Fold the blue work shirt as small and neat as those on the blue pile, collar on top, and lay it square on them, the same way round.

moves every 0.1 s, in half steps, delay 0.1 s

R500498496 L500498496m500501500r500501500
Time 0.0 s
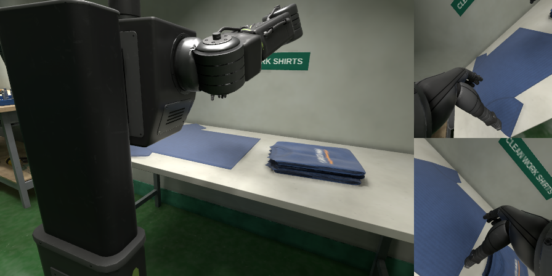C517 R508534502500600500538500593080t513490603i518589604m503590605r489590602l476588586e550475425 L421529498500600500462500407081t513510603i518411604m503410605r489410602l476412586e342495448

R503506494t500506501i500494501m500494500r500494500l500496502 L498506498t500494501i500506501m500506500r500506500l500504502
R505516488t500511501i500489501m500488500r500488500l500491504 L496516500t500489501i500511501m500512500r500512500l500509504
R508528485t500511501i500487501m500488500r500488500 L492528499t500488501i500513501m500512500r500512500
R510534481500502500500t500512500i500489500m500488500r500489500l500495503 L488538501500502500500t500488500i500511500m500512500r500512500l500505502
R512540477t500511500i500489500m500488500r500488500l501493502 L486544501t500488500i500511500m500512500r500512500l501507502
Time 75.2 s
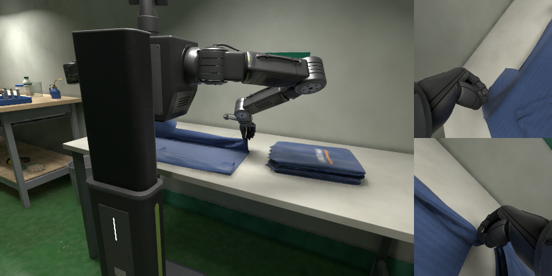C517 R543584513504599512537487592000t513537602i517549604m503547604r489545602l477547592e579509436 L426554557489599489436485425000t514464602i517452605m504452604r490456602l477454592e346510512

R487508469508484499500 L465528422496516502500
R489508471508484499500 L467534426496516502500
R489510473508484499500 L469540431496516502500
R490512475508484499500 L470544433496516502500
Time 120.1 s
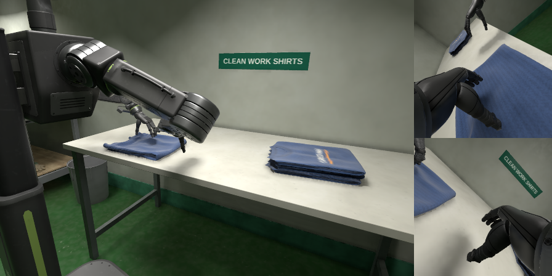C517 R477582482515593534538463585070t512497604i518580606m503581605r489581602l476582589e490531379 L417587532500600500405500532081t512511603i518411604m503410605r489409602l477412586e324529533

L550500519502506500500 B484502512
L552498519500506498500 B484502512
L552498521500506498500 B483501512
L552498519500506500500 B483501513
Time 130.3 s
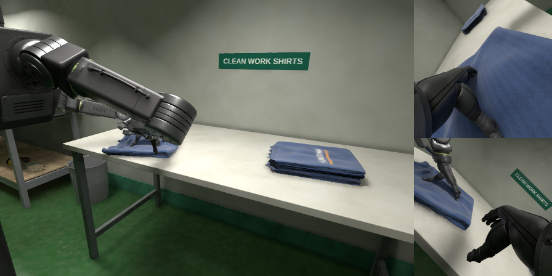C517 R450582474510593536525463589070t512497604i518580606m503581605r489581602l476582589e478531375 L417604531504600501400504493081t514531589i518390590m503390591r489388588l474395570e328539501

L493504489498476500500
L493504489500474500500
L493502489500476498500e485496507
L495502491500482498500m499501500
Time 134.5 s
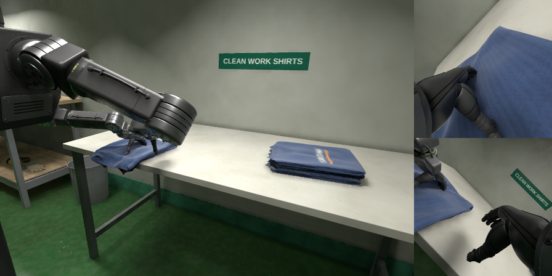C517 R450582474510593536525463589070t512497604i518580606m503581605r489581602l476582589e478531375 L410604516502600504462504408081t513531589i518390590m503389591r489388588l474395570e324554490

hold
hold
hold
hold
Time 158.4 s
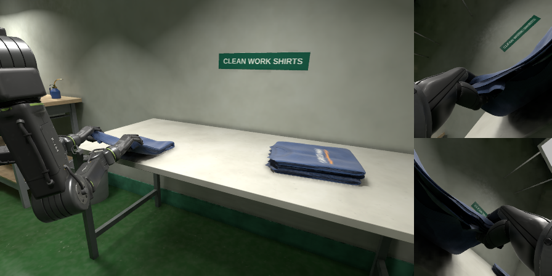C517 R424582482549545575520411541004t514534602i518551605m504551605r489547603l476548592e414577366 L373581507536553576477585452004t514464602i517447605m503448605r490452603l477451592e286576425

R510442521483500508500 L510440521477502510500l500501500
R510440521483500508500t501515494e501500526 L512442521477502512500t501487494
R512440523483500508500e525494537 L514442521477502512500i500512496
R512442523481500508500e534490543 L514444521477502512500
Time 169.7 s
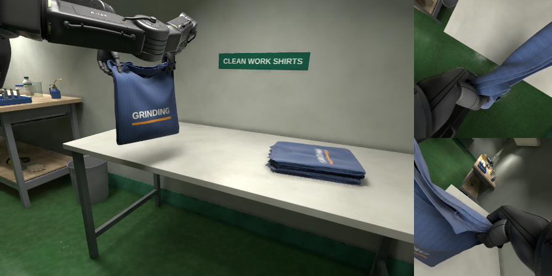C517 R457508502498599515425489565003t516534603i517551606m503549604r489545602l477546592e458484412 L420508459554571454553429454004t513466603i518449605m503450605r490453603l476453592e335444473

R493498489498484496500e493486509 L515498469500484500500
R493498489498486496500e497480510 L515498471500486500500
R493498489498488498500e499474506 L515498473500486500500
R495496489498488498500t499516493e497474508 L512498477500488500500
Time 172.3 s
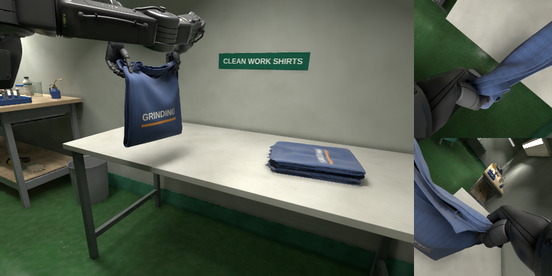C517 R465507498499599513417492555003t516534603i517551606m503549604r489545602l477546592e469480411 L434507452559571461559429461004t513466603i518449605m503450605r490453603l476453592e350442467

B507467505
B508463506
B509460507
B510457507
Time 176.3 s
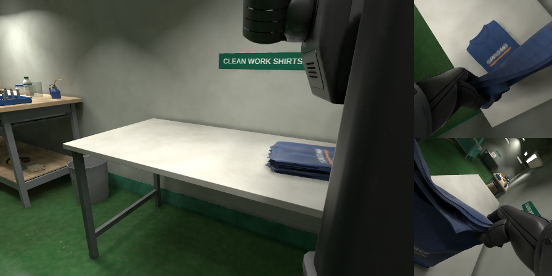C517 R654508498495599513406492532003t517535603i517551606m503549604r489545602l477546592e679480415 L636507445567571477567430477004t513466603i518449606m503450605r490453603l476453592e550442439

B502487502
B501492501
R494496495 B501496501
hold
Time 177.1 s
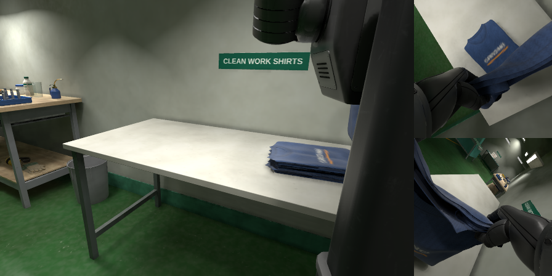C517 R657507498495599513406492532003t517535603i517551606m503549604r489545602l477546592e682480415 L639507445567571477567430478004t513466603i518449606m503450605r490453603l476453592e554442439

hold
hold
hold
hold
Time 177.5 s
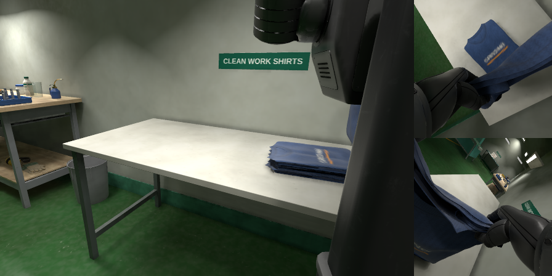C517 R657507498495599513406492532003t517535603i517551606m503549604r489545602l477546592e682480415 L639507445567571477567430477004t513466603i518449606m503450605r490453603l476453592e554442439

hold
hold
hold
hold
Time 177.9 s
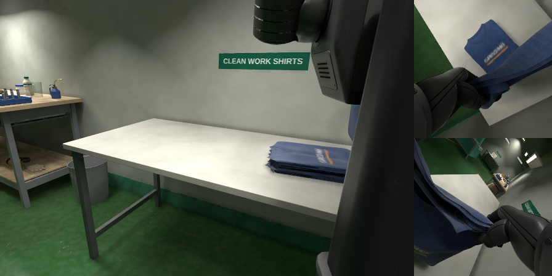C517 R657507498495599513406492532003t517535603i517551606m503549604r489545602l477546592e682480415 L639507445567571477567430478004t513466603i518449606m503450605r490453603l476453592e554442439

hold
hold
hold
R501506494 L500506496
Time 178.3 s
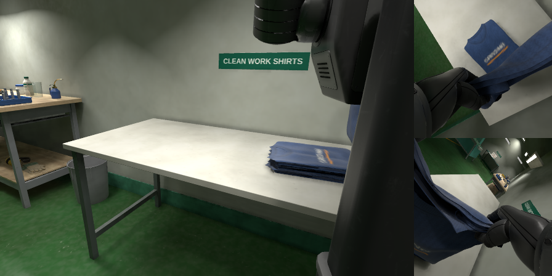C517 R657507498495599513406492532003t517535603i517551606m503549604r489545602l477546592e682480415 L639507445567571477567430478004t513466603i518449606m503450605r490453603l476453592e554442439

R507514493 L505514494e509522509
R509522491e504504496 L509522493e511530511
R511524491e507502495 L511526493e511536513
R509528493e507502495 L509530493e511536513
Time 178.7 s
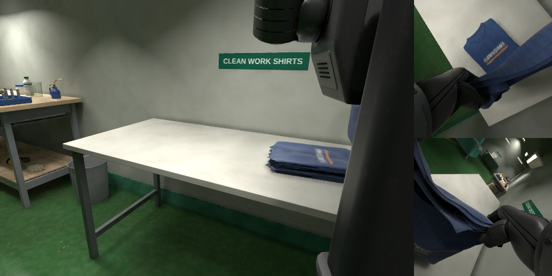C517 R659511497495599513406492532003t517535603i517551606m503549604r489545602l477546592e684481414 L640511445567571477567430478004t513466603i518449606m503450605r490453603l476453592e555445440

R507528493e504504496 L507530493e509536513
R507530493e502506498 L505532494e509536513
R505532492e500508498 L503532494e507534511
R503532494e498510500 L502532496e507536511
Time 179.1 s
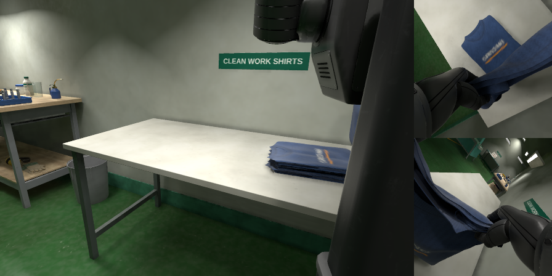C517 R660516497495599513406492532003t517535603i517551606m503549604r489545602l477546592e685482413 L642516444567571477567430478004t513466603i518449606m503450605r490453603l476453592e556450442

R498532496 L500534496e503540512
R496530498 L496532498500500498500e501536512
R492530499 L492530499e495532512
R484528500500500498500 L484528502e491526511
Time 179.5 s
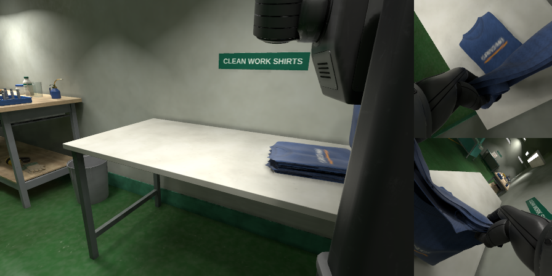C517 R660521497495599513406491532003t517535603i517551606m503549604r489545602l477546592e685484412 L642522444567571477567429477004t513466603i518449606m503450605r490453603l476453592e556456444

R476526504498500496500 L478526504e485520511
R469524505 L469524507e479518512
R463522508499500494500 L463524508
R459520510499502494500 L459522512
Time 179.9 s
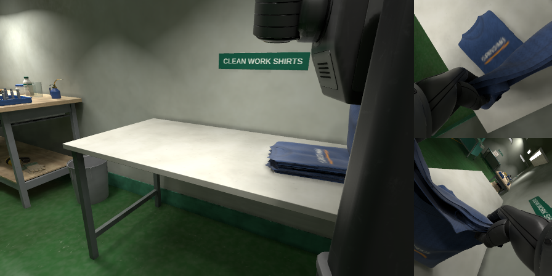C517 R657526498497599512405494532003t517535603i517551606m503549604r489545602l477546592e683485414 L638526445567571477567429478004t513466603i518449606m503450605r490453603l476453592e553458446

R455520512497500492500 L457520512
R455520512497500492500 L455520512
R455520512499500492500 L455520512
R455518510499500492500 L457520512
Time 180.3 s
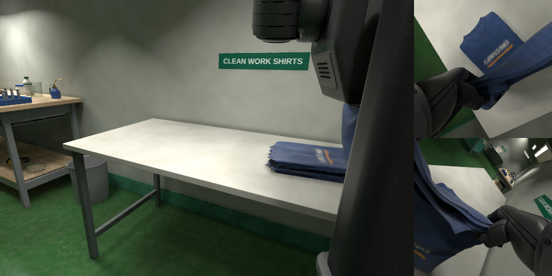C517 R650530500502599510405498532003t517535603i517551606m503549604r489545602l477546592e679486417 L632530448567570477567429477004t513466603i518449606m503450605r490453603l476453592e547460447

R457518510499500492500 L459520510
R459516510497500492500 L461518510500500498500
R461516508499500492500 L463518508
R463516508499500494500 L465516511
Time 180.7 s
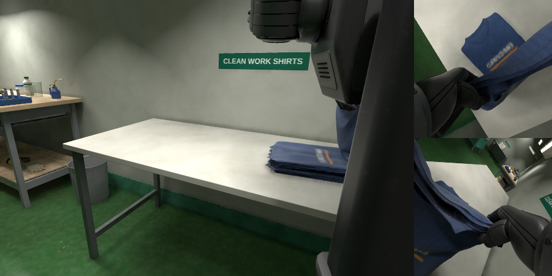C517 R644533502506599509405503532003t517535603i517551606m503549604r489545602l477546592e674487420 L625533450568570477566429478004t513466603i518449606m503450605r490453603l476453592e541461448

R465514507499500494500 L467516509e474506503
R469514505499500494500 L469514507e478500502
R474510503 L473512505498500500500e482496500
R482506502r501499500 L482508502e490494499
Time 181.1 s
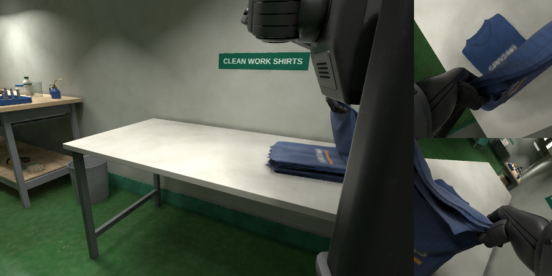C517 R639535504509599508405506532003t517534603i517551606m503549604r489545602l477546592e669487422 L621536451568570477566428478004t513466603i518449606m503450605r490453603l476453592e537461449

R490502499500500498500
hold
L498498498
hold
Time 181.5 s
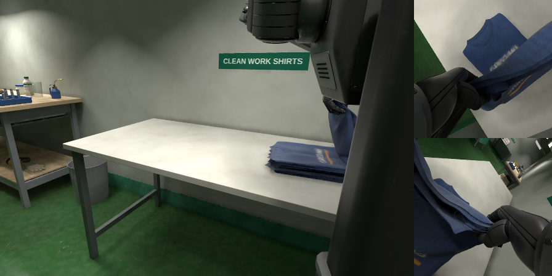C517 R638536504510599508405507532003t517534603i517551606m503549604r490545602l477546592e668487423 L620536452568570477566428478004t513466603i518449606m503450605r490453603l476453592e537461449

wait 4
R500498496 L500498496
R503498492500502500500 L501498494 B501500502
R507498489 L503498492500502498500 B502500504
R511498487500504500500 L505500490500504498500 B502499506
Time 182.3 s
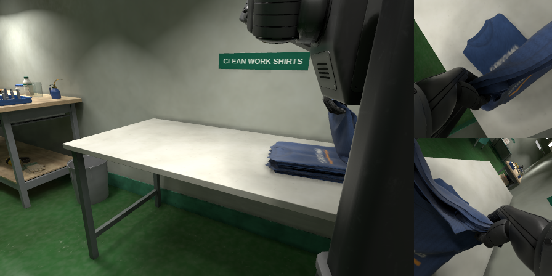C517 R637536505510599508405507532003t517534603i517551606m503549604r490545602l477546592e669487423 L619536452568570477566428478004t513466603i518449606m503450605r490453603l476453592e536460449

R516498483 L509500487 B503499508
R520498478500504500500 L514498483500506500500 B504499510
R525498474500506500500 L516498479502506500500 B504499512
R529498473e538494478 L516498477500506500500 B505499513
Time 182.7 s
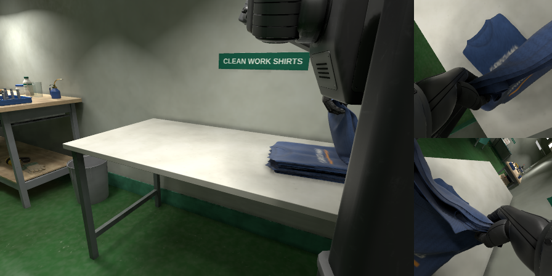C517 R637536505510599508405507532003t517534603i517551606m503549604r490545602l477546592e673488424 L619536452568569477566428478004t513466603i518449606m503450605r490453603l476453592e536461449

R531498469500508500500 L519498474500508500500 B506499515
R536496465500508500500 L521498472500508500500 B506498516
R538500463498510500500 L521500472500508500500 B506498518
R544498460498510500500 L525500468500510500500 B507498519
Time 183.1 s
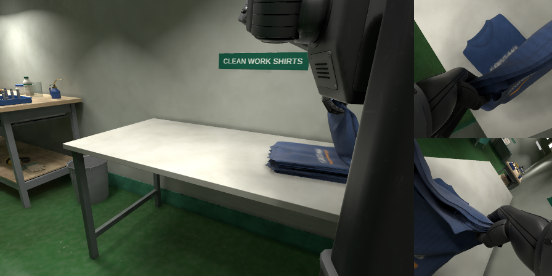C517 R637536505510599508405507531003t517534603i517551606m503549604r490545602l477546592e679487426 L619536452568569477566428478004t513466603i518449606m503450605r490453603l476453592e536461449

R544498456498510500500 L525498466500510500500 B508498520
R546498456500510500500 L528498464500512500500 B508498522
R549498454500510500500 L530498463500512500500 B508498523
R551498453500512500500 L530498461500512498500 B509498523
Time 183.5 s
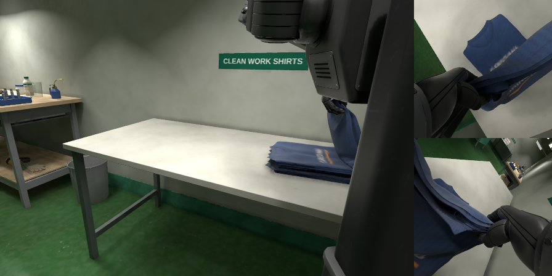C517 R636536505510599508405507531003t517534603i517551606m503549604r490545602l477546592e684487429 L619536453568570477566428479004t513466603i518449606m503450605r490453603l476453592e536461449

R553496451498512500500 L530498459500512498500 B509498523
R555498449498512500500 L532498459500512500500 B509498524
R555498449498512500500 L532498459500512500500 B509498525
R555498447500512500500 L532498459500512500500 B510497525
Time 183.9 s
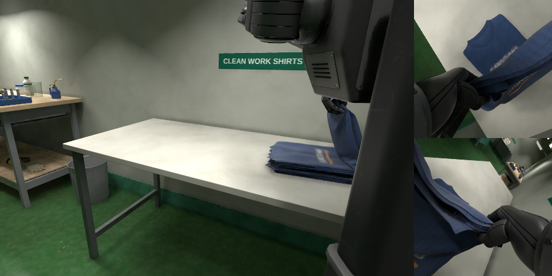C517 R636536505510599508405507531003t517534603i517551606m503549604r490545602l477546592e690487432 L619536452568570478566428479004t513466603i518449606m503450605r490453603l476453592e535462449

R555498449500514500500e551490447 L532498459500512498500e536498497 B509497525
R557498449500512500500e549488447 L534500459500514500500 B509498525
R557498449498512500500 L532498457500514500500 B509498525
R553498449498512500500 L530498457500514500500 B509498524
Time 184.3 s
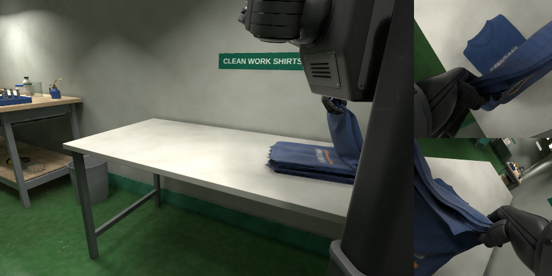C517 R636536505510599508405507531003t517534603i517551606m503549604r490545602l477546592e694485434 L619536452568570478566428478004t513466603i518449606m503450605r490453603l476453592e535461449

R553498451498512500500 L530498461500512498500 B509498524
R551498453500512500500 L530500461500512498500 B509498523
R551498455500512500500 L530498463500510500500 B508498522
R549498454500510500500 L530498463500510500500 B508498521
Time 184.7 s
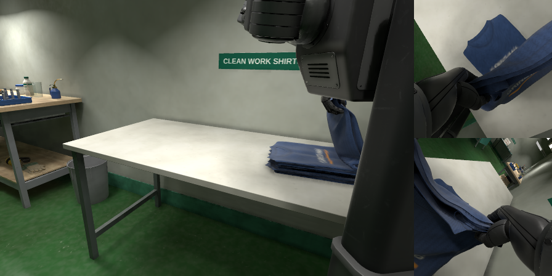C517 R636536505510599508405507531003t517534603i517551606m503549604r490545602l477546592e697484437 L618536452568569478566428479004t513466603i518449606m503450605r490453603l476453592e535462449

R546498456498510500500 L528498464500510500500 B508498520
R542496460498510500500 L525498466500510500500 B507498518
R540498464498510500500 L523500470500510500500 B506498517
R536498465500508500500 L521498472500508500500 B506498516
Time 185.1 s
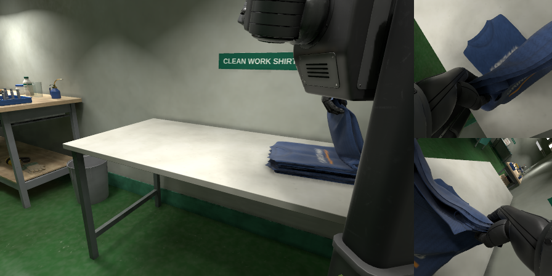C517 R636536505510599508405507531003t517534603i517551606m503549604r490545602l477546592e699482438 L619536452568570478566428479004t513466603i518449606m503450605r490453603l476453592e535462449

R533498467500508500500 L519498474500508498500 B505499514
R529498471 L516498475500506498500 B505499512
R525498474500506500500 L514498477500506498500 B504499511
R520498480 L512498481500506500500 B503499509
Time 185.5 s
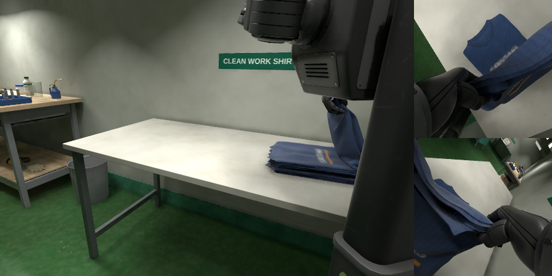C517 R637536505510599508405507531003t517534603i517551606m503549604r490545602l477546592e700481438 L619536452569569478566428478004t513466603i518449606m503450605r490453603l476453592e535462449

R516498483500504500500 L510498485 B502499507
R513496485 L507498489 B502500505
R509498489 L505498490 B502500504
hold
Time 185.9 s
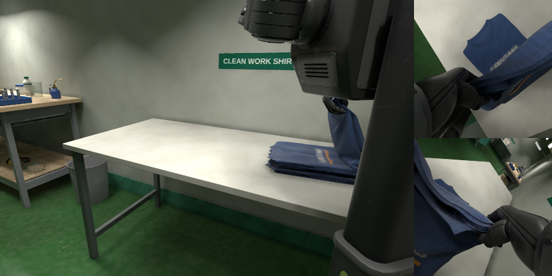C517 R637536504509599508405506531003t517534603i517551606m503549604r490545602l477546592e701480438 L619536452568570477566428478004t513466603i518449606m503450605r490453603l476453592e535462449

hold
hold
hold
hold
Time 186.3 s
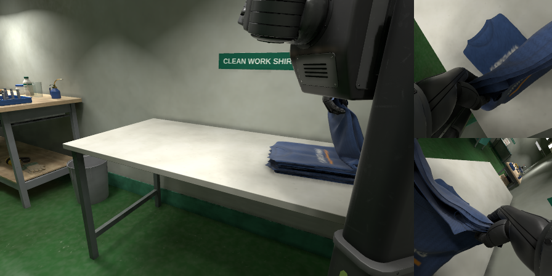C517 R637536504510599508405507531003t517534603i517551606m503549604r490545602l477546592e701480438 L619536452568570477566428478004t513466603i518449606m503450605r490453603l476453592e535462449

hold
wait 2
R490502501498500496500 L490504499
R482508504499500492500 L484510502500500498500e482522504
R473514507497500488500i500487496 L475516506498500496500e467538507
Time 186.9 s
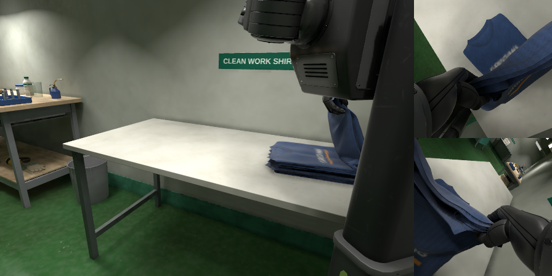C517 R637536504510599508405508531003t517534603i517551606m503549604r490545602l477546592e700481439 L619536452568570477566428478004t513466603i518449606m503450605r490453603l476453592e534463450

R467518509495500485500 L469520509e457554508
R463522510496502483500 L463522512498500496500e453560506
R461524512494502481500t498517493i500487495m501495499e465514551 L461526512499502494500e447566503
R459528512494502481500 L461530512499502494500
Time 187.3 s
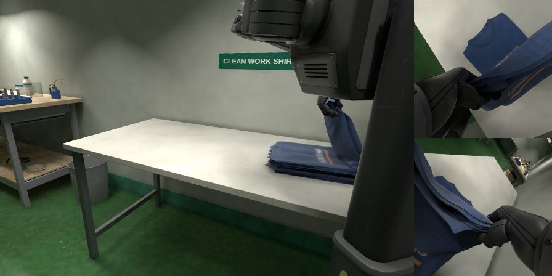C517 R632540506518598505406516531003t517534603i517551606m503549604r490545602l477546592e696484446 L614540454570568477564426479004t513466603i518449606m503450605r490453603l476453592e527472450

R456530514494500479500r500499500e472508539 L459534512499502494500e446570495
R454536514494500477500t498518492i499487495m500495498l500499500 L457540512499500494500e448564493
R452540513492500477500e442518561 L454542514499500494500e449564489
R450542515492500477500 L454542514499500494500e453552487
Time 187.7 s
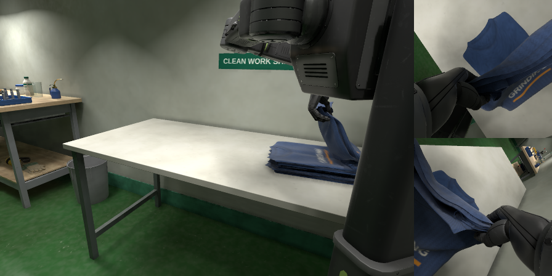C517 R626545509530596501409528531003t517534604i518550606m504549605r490544602l477545592e688486456 L607546456572565475561424479004t513466603i518449606m503450605r490453603l476453592e518482450

R452542515494500477500 L454542514499500494500
R454544514494500477500 L455546512499500494500
R457544510494500479500 L457546510499500494500
R459544510494500481500 L459546510499500494500
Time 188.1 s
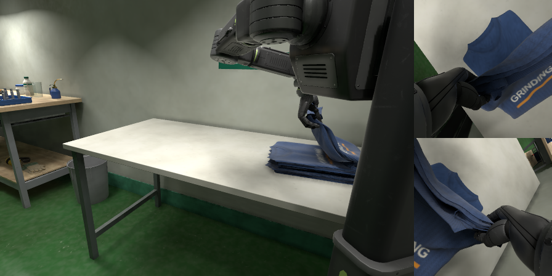C517 R619553512542591497413541529003t517534604i518550606m504548605r490544602l477545592e677489464 L600553459574562475559422480004t513466603i518449605m503450605r490453603l476453592e511489447

R459542508496500482500 L463544508499500494500
R463540508496500482500 L465540509499500494500
R465536507496500483500 L469538507
R471532505497498486500 L471534505498498496500
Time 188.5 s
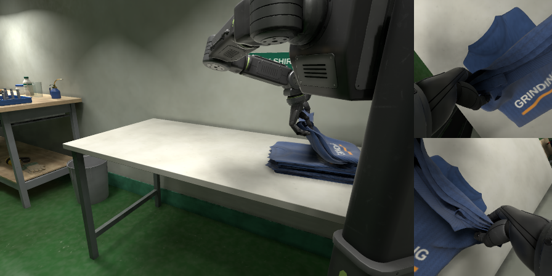C517 R613560513551586493418550528003t517534604i518550606m504548605r490544602l477545592e667492470 L595560461576559474556419481004t513466603i518449605m503450605r490453603l476453592e506493445

R476528504497498490500 L478530504
R484518500499500494500
L492510499500500498500
R496502498500500498500 L496502498
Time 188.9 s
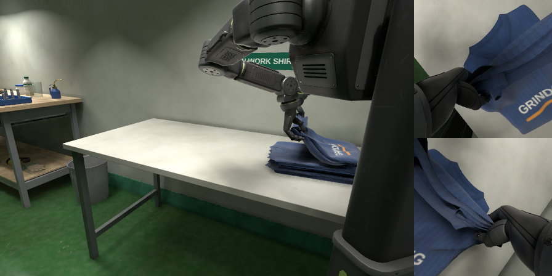C517 R609564514556583492421556527003t517534604i518550606m504548605r490544602l477545592e662494472 L591564462577558474555418482004t513466603i518449605m503450605r490453603l476453592e504496443

hold
hold
hold
hold
hold
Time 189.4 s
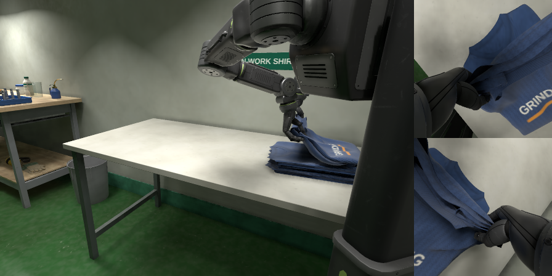C517 R609565514556582492422556526003t517534604i518550606m504548605r490544602l477545592e661494472 L591565462578557474554418481004t513466603i518449605m503450605r490453603l476453592e503496443

R498498500 L498498500
hold
R498498500
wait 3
R494504499500500498500 L496504498
R490510501498500496500 L490510499
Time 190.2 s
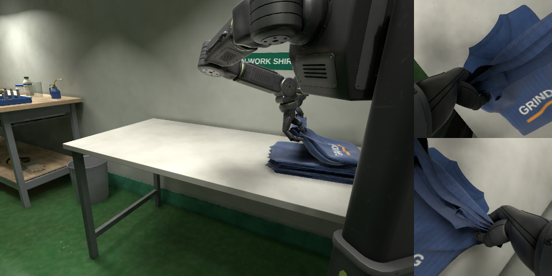C517 R609565515556582492422556527003t517534604i518550606m504548605r490544602l477545592e661494472 L591565462578557474554418481004t513466603i518449605m503450605r490453603l476453592e503496443

R484516502499500494500e467504511 L484518502500500498500
R480520504497500492500e458498514 L480522504
R476524504497500492500e450496517 L478526504498500498500
R475528506497500490500 L476528504498500498500
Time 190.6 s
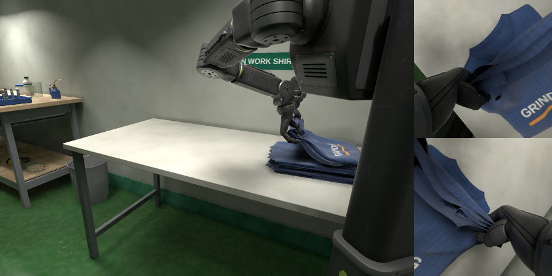C517 R606568516559580491424560525003t517534604i518550606m504548605r490544602l477545592e655495474 L588568463578556473553417482004t513466603i518449605m503450605r490453603l476453592e502498442

R475530506497500490500 L475532506498500496500
R473534505497500490500 L475534506
R473534505497500490500 L475536506
R473536505499500490500 L473536505500500498500
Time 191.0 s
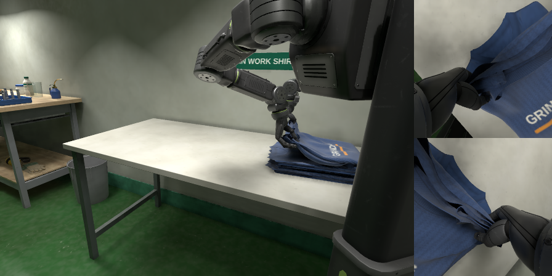C517 R602574517564576489428565524003t517534604i518550606m504548605r490544602l477545592e646497476 L585574464579555473552416482004t513466603i518449605m503450605r490453603l476453592e500502440

R475534506499500490500 L475534506500500498500
R475534506499500490500 L475534506e495514491
R477532506497500490500 L480532504500498498500
R480530504497500492500 L480530504
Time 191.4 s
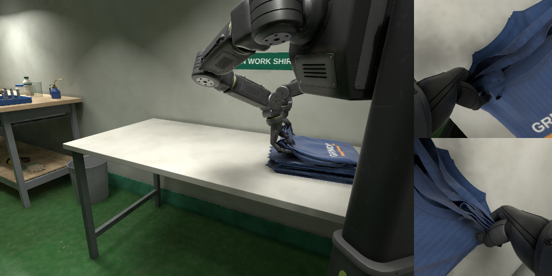C517 R599579518568572487432569523003t517534604i518550606m504548605r490544602l477545592e636501476 L581579465580554473551416483004t513466603i518449605m503450605r490453603l476453592e499504438

R482526502499498492500 L484526502500500498500
R486520501 L486522503
R490512499500500496500 L490514501
R496506498
